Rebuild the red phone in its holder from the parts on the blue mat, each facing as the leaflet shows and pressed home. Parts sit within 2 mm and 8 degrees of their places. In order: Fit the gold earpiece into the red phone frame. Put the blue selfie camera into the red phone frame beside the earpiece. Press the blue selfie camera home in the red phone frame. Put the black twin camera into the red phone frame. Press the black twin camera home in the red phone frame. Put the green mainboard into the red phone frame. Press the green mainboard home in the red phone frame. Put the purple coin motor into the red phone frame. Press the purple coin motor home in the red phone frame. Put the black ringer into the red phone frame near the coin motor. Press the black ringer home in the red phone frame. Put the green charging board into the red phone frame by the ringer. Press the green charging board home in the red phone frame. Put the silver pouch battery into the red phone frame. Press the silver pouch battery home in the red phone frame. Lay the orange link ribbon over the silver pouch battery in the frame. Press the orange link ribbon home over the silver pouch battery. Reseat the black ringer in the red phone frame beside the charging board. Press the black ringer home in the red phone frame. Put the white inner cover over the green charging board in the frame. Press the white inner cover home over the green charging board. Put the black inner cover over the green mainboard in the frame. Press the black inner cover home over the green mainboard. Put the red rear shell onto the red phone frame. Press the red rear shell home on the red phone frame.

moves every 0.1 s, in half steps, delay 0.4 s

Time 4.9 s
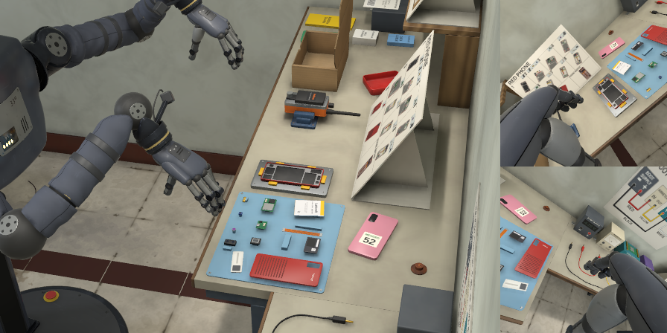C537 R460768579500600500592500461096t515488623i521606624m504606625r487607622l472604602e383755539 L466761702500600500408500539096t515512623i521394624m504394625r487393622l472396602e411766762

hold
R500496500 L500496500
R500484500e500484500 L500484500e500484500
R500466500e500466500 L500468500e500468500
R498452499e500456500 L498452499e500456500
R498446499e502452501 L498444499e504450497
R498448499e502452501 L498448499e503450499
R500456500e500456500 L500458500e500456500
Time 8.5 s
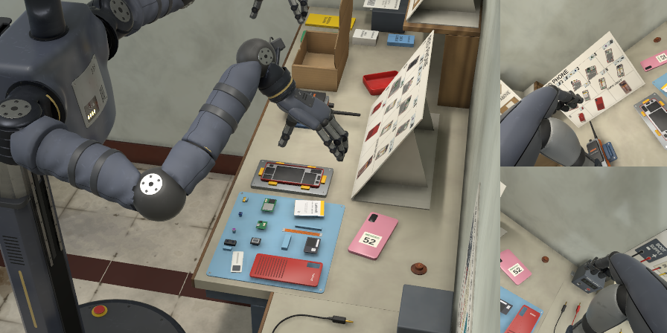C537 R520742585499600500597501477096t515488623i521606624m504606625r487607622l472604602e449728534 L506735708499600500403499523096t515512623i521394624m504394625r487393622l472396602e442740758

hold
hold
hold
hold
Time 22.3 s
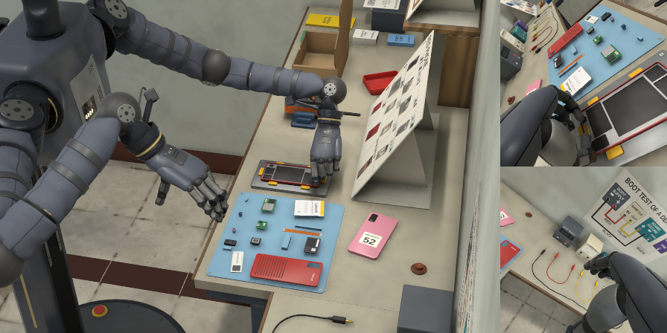C537 R462741542500600500597500477096t515488623i521606624m504606625r487607622l472604602e388728495 L530828668500600500521500598009t517471607i518436608m507457573r490459562l479462557e464773713

L501508485502504501500
L501512480500506500500r500501501
L499512488
L499510497
L499512502
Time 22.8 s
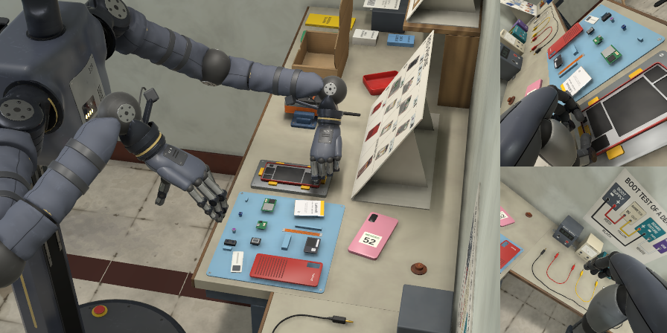C537 R462741542500600500597500477096t515488623i521606624m504606625r487607622l472604602e388728495 L530829667500600500522500597010t517471607i518436608m507457574r490459565l478461559e465773712

L499512502t500499500i499500500
hold
hold
L499500502t501503501i499497500
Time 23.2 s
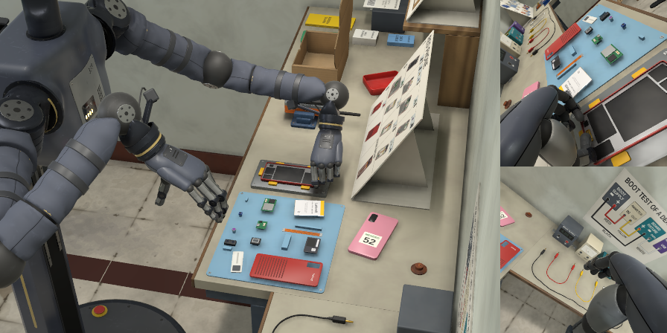C537 R462741542500600500597500477096t515488623i521606624m504606625r487607622l472604602e388728495 L530830665500600500524500597009t517470606i518436608m507457574r490460566l478461560e466773710

L496488500
L485476490t501503501
L470472480t500501500
L451474469
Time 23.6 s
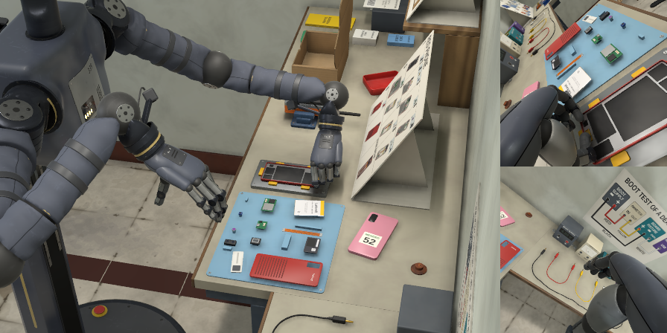C537 R462741542500600500597500477096t515488623i521606624m504606625r487607622l472604602e388728495 L530830665500600500524500597009t517470606i518435608m507457574r490460566l478461560e466773710

L435480456t499499500i500501500
L425486449
L423492448
L422496447
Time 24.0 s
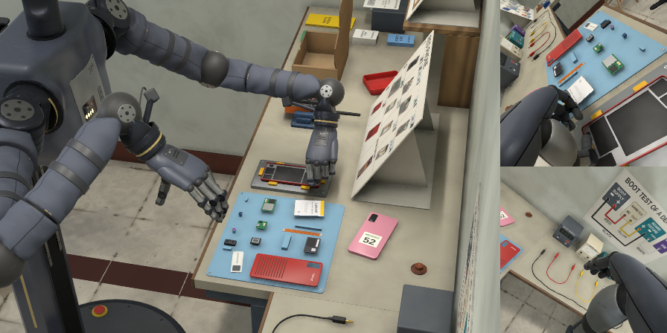C537 R462741542500600500597500477096t515488623i521606624m504606625r487607622l472604602e388728495 L524825661500600500524500597013t518473607i517433608m507457574r490460566l478461560e462775714

L422498447
L422500447
L423502450500500500500
L433506455
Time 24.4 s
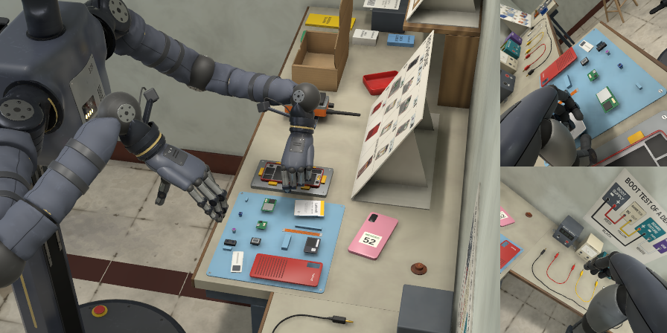C537 R462741542500600500597500477096t515488623i521606624m504606625r487607622l472604602e388728495 L507823650500600500524500597012t517472607i517434608m507457574r490460566l478461560e454781718

L446510462
L460514472
L476514485
L489508494
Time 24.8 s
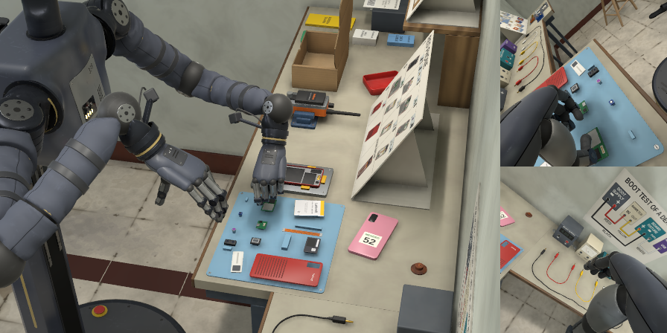C537 R462741542500600500597500477096t515488623i521606624m504606625r487607622l472604602e388728495 L491823639501600501524499597012t517472607i517434608m507457574r490460566l478461560e447785719

L496502498
L500500500
hold
L499500502t500497500i500504500
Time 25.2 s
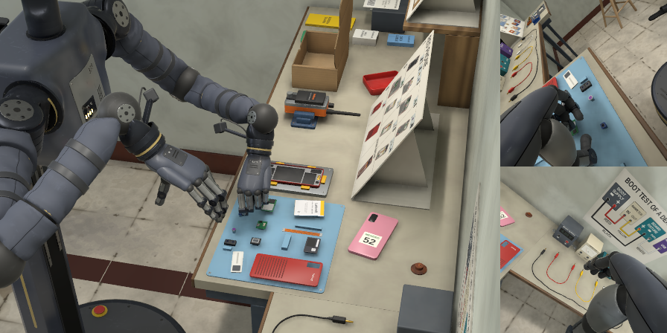C537 R462741542500600500597500477096t515488623i521606624m504606625r487607622l472604602e388728495 L485826635500600500524500597012t517472607i517434608m507457574r490460566l478461560e445787718

L485506503t501496500i501505500
L471514507
L473520508t500501500i500501500
L484520505t500499499i500502499m500500498r500500499l501499499
L493520501t500500499i499500500m499500500r499500500l501500500
L498518499t500498499i500503499m500500499r500500499l500500499
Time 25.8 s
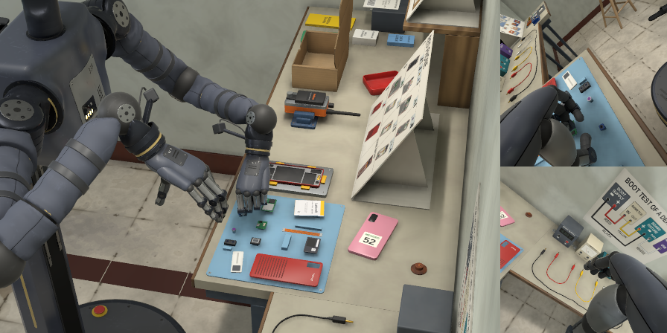C537 R463742542500600500597500477096t515488623i521606624m504606625r487607622l472604602e388728495 L483827636500600500524500597007t517469607i518438608m507457574r490460566l478461560e442788719

Lt500499501i500500501m500500501r500500501l500500501
Lt500498500i500501500r501500500l500499500
Lt500499500i500499500r500500501l500500501
hold
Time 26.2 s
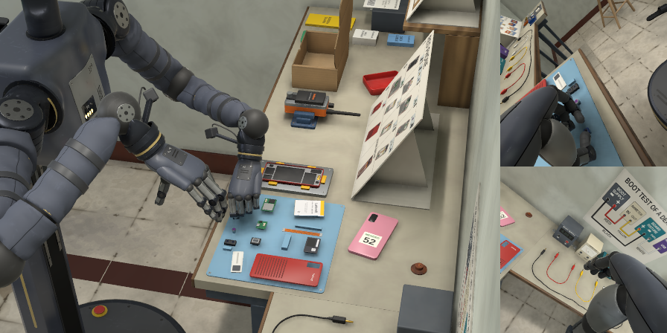C537 R462741542500600500597500477096t515488623i521606624m504606625r487607622l472604602e388728495 L480831637500600500524500597005t518468606i518439607m506457573r490460565l479461559e440789720

Lt500497500i501504500
Lt500496500
Li500504500
Lt500498500i500505500
Lt500498500
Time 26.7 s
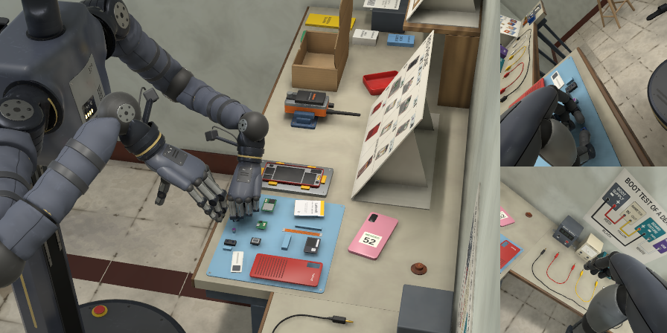C537 R462741542500600500597500477096t515488623i521606624m504606625r487607622l472604602e388728495 L480832637500600500524500597003t518466606i518439607m506457574r490460566l478461560e440789720

Li500499500
Lt500501499i500501499
Lt500499499i500504499m500500498r500500498l501500498
Lm500500497r500500497l501500497
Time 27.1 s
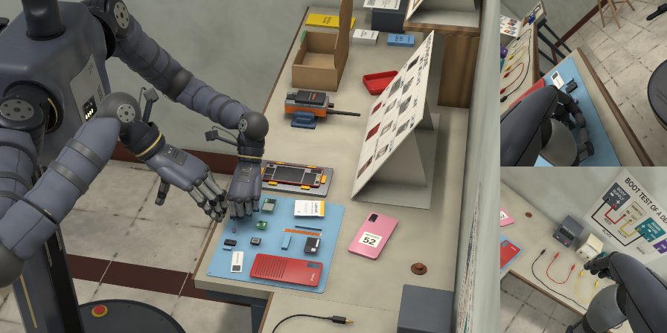C537 R462741542500600500597500477096t515488623i521606624m504606625r487607622l472604602e388728495 L480832636500600500524500597000t518463606i519445608m506457574r490460566l478461560e440789720

Lm500500497r500500497
Li500502500m500500497r500500497l500500497
Lt500498499m500500497
Lr500499498l500499498
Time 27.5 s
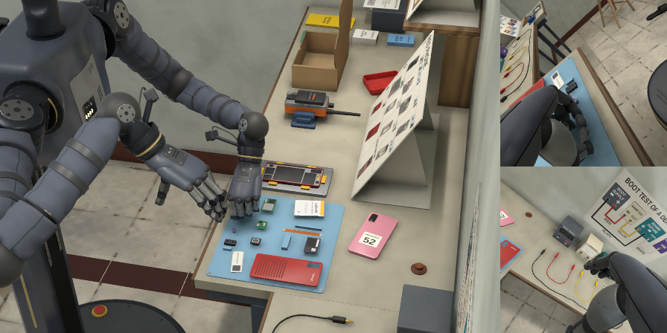C537 R462741542500600500597500477096t515488623i521606624m504606625r487607622l472604602e388728495 L480832637500600500524500597000t518462606i519448607m506457573r490460565l479461559e440789720

hold
Lt500499500i500498500m500500501r500499500l500500501
Lt500503501i499493501m500500502r500500502l501501502
Lt500505501i499491501m500501504l501502503
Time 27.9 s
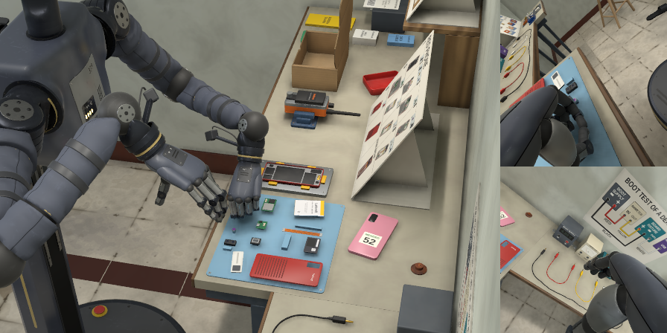C537 R462741542500600500597500477096t515488623i521606624m504606625r487607622l472604602e388728495 L480832637500600500524500597000t518462606i519449607m507457569r490460562l479461556e440789720

Li499492501r500500502
Lm500500502r500500502l500500502
L500500500m500499502r500500502
Lr500500502
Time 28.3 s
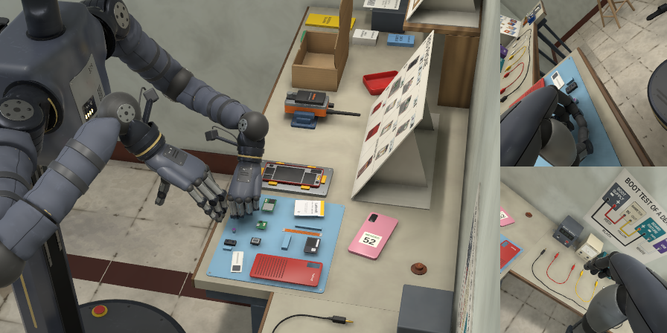C537 R462741542500600500597500477096t515488623i521606624m504606625r487607622l472604602e388728495 L480832637500600500524500597000t517463606i519445607m507457570r490459562l479461557e440789720

Ll500499501
hold
hold
L500488500
L503476499
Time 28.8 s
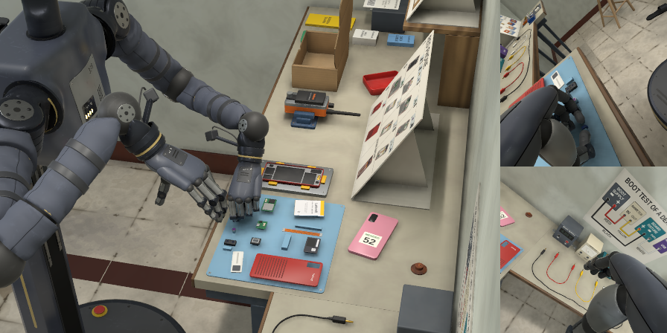C537 R462741542500600500597500477096t515488623i521606624m504606625r487607622l472604602e388728495 L480832637500600500524500597004t517467607i518439608m507457574r490459566l479461560e440789720

L513470498
L523472494
L526482494
L521496495
L511502497
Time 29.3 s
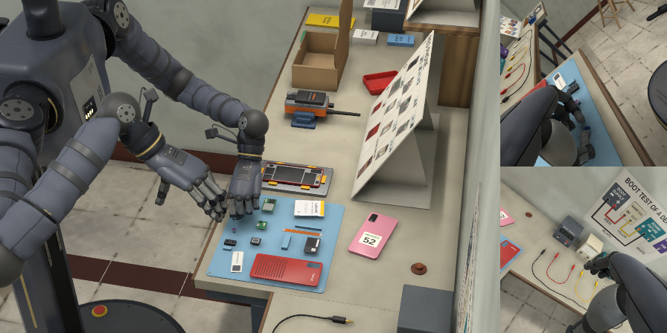C537 R462741542500600500597500477096t515488623i521606624m504606625r487607622l472604602e388728495 L480829636500600500524500597004t517467607i518439608m507457574r490459566l479461560e442788720

hold
hold
L501498503500486500500
L501496503500470500500
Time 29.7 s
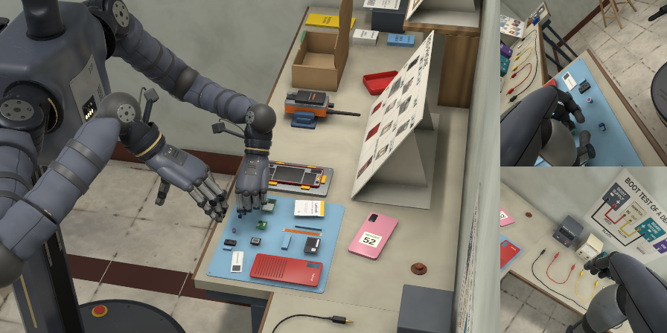C537 R463742542500600500597500477096t515488623i521606624m504606625r487607622l472604602e388728495 L485826635500600500524500597004t517467607i518439608m507457574r490459566l479461560e445787718

L497494505500458500500
L494492506498448499500
L495494509498440499500
L494496511500436500500
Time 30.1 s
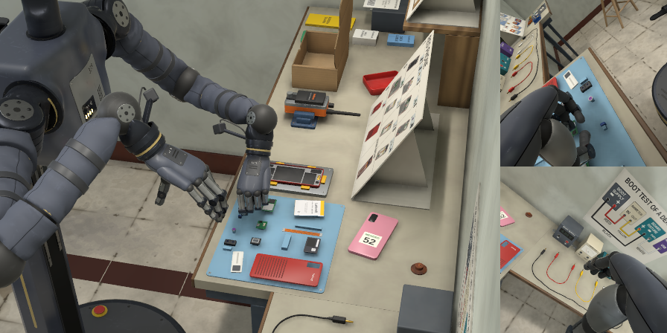C537 R463742542500600500597500477096t515488623i521606624m504606625r487607622l472604602e388728495 L485826635500600500517500598004t517467607i518439608m507457574r490459566l479461560e443788719

L493498512500436500500
L493498512500436500500
L493500512500434500500e434534474
Re498494499 L493502512500434500500e432536462
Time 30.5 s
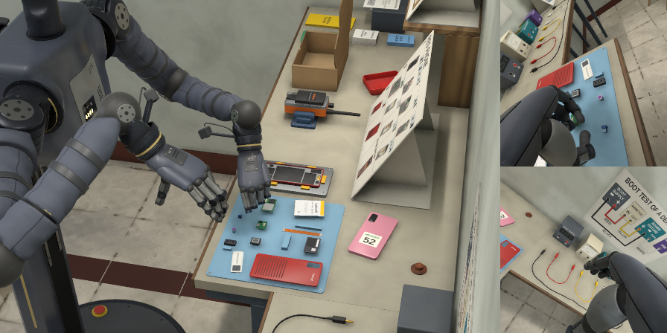C537 R462741542500600500597500477096t515488623i521606624m504606625r487607622l472604602e388728495 L485824637500600500478500597004t517467607i518439608m507457574r490459566l479461560e433791723

L493504512500436500500e434532454
L494506511502436501500e440526447
L495508509502442501500e448522445
L497508505503450499500
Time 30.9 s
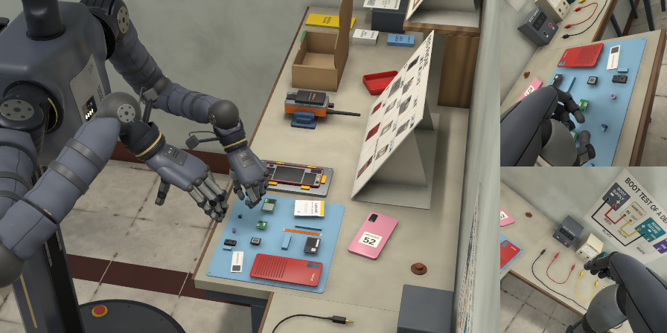C537 R462742542500600500597500477096t515488623i521606624m504606625r487607622l472604602e388727495 L483824640500600499434500576004t517467607i518439608m507457574r490459566l479461560e419797718

L498506504503462499500
L497504501500474500500
L500504500500488500500
hold
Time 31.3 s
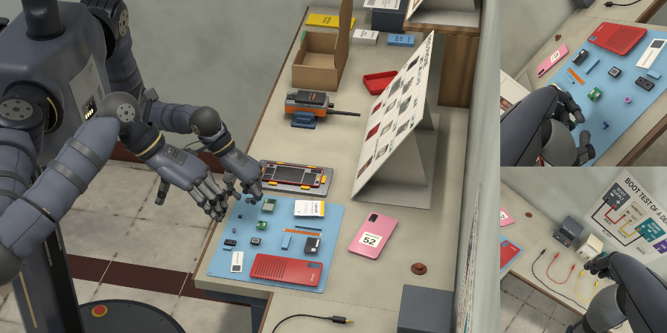C537 R462741542500600500597500477096t515488623i521606624m504606625r487607622l472604602e387727495 L482825642500600499407500536004t517467607i518439608m507457574r490459566l479461560e407802707

hold
hold
L498500492510502498500
L495502484519504494500
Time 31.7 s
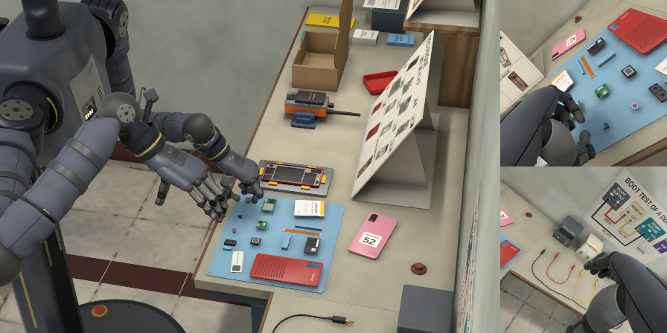C537 R462741542500600500597500477096t515488623i521606624m504606625r487607622l472604602e387727495 L482826642500600499403500524004t517467607i518439608m507457574r490459566l479461560e405803703

R500500500 L493504478526506494500e530502486
L493508478529506493500e542500493
L496510478530506491500e542500486
L493512478532508492500e539500482
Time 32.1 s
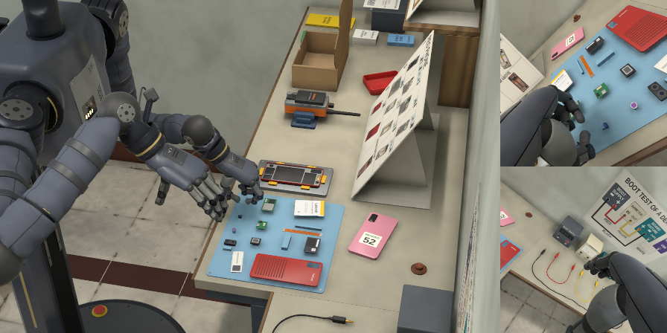C537 R462741542500600500597500477096t515488623i521606624m504606625r487607622l472604602e387727495 L482826641502600506403500526004t517467607i518439608m507457574r490459566l479461560e406804701

L494510481530508491500e541496488
L496512486528506490500e532496487
L498512492523504492500e518498487
L499510497517504493500
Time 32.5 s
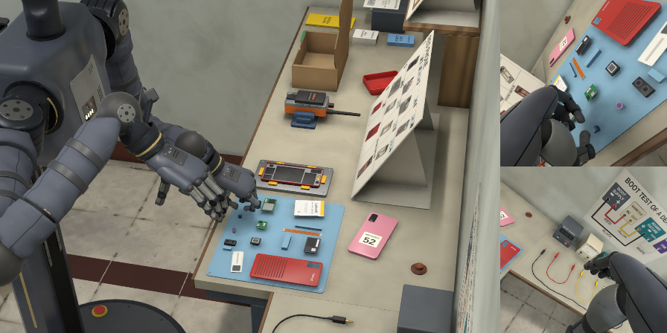C537 R462741542500600500597500477096t515488623i521606624m504606625r487607622l472604602e388727495 L480829637510595531405500531004t517467607i518439608m507457574r490459566l479461560e414804698

L501512503511502497500
L501514507
hold
L501504503
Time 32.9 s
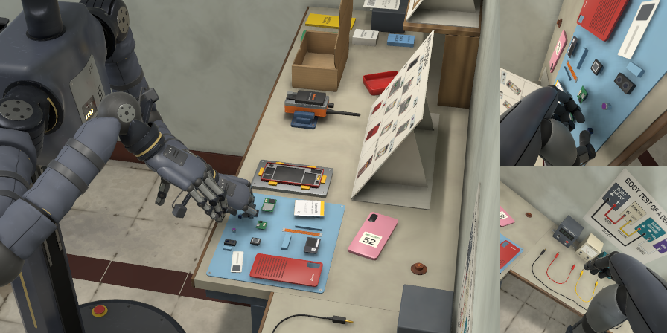C537 R462741542500600500597500477096t515488623i521606624m504606625r487607622l472604602e387727495 L480830636516588544406501534004t517467607i518439608m507457574r490459566l479461560e419803696

hold
hold
Lt500496500i500504500
Lt500495500i500505500
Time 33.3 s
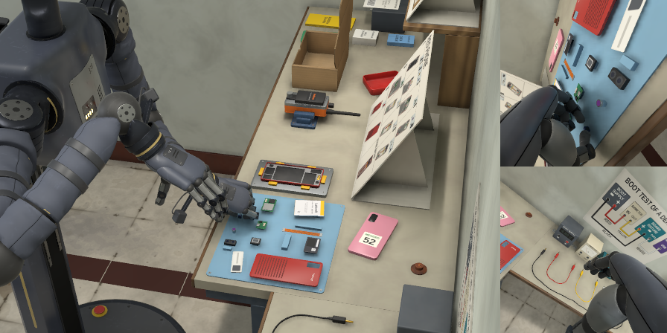C537 R462741542500600500597500477096t515488623i521606624m504606625r487607622l472604602e387727495 L481832637517587546406500534004t517467607i518439608m507457574r490459566l479461560e419803696

Li501505500
Li501505500
Lt500503499i500501499
Lt500501498i500503498m500500499r500500499l500500499
Lt500498498i500503498m500500497r500500497l500500497
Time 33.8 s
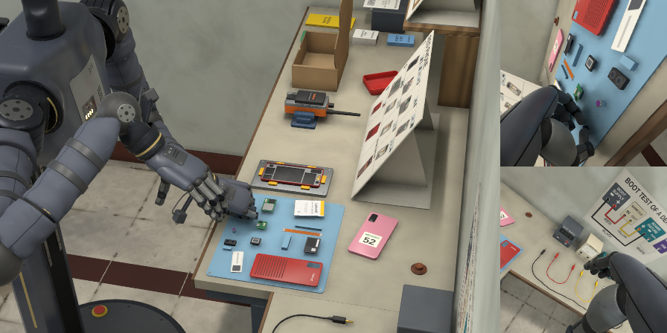C537 R462741542500600500597500477096t515488623i521606624m504606625r487607622l472604602e387727495 L481832636517588545406500534000t517463607i518443608m507457574r490459566l479461560e419803696

Li501504498
Lt500498499i500503499m500500497r500500497l501500497
Li500502499m500500497r499500497
Ll500499498
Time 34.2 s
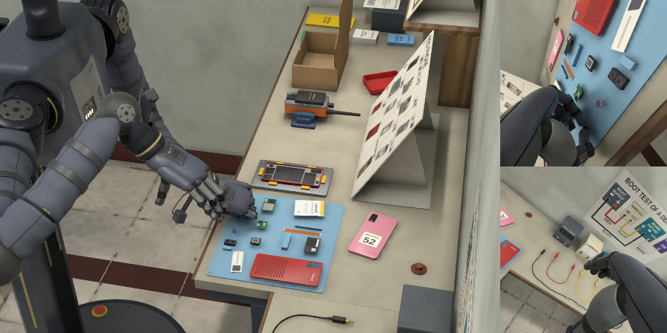C537 R462741542500600500597500477096t515488623i521606624m504606625r487607622l472604602e387727495 L481832636517588545406500534000t517465606i519445607m507457572r490459564l479461558e419803696

L500498500r500499499
L500492500
L500486500497500501500
L499486502488500505500
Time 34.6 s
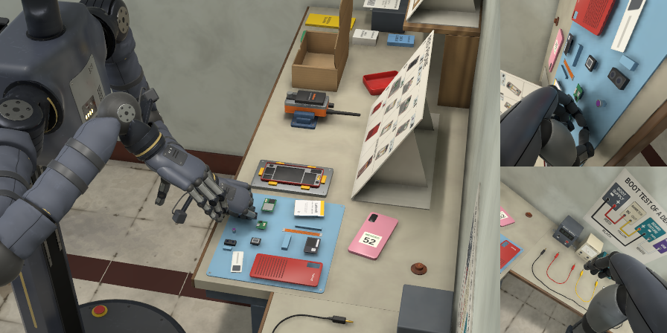C537 R462741542500600500597500477096t515488623i521606624m504606625r487607622l472604602e387727495 L481832636517588545406500534000t517465606i519445608m507457569r490460561l479460555e419803696

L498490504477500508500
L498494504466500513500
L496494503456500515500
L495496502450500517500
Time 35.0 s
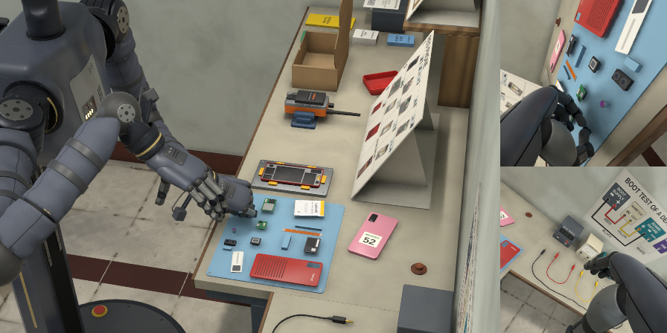C537 R462741542500600500597500477096t515488623i521606624m504606625r487607622l472604602e387727495 L480830636515589542406500534000t517465606i519445608m507457568r490459561l479460555e419803697

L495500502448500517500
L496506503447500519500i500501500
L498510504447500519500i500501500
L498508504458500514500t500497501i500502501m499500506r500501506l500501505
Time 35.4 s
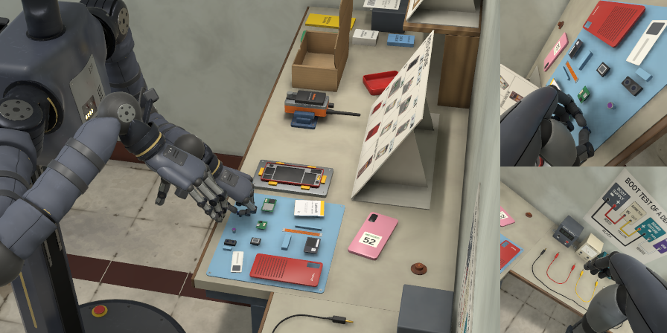C537 R462741542500600500597500477096t515488623i521606624m504606625r487607622l472604602e387727495 L479829636505599513406500534000t517463605i519446607m507457568r490459561l479460555e414802705

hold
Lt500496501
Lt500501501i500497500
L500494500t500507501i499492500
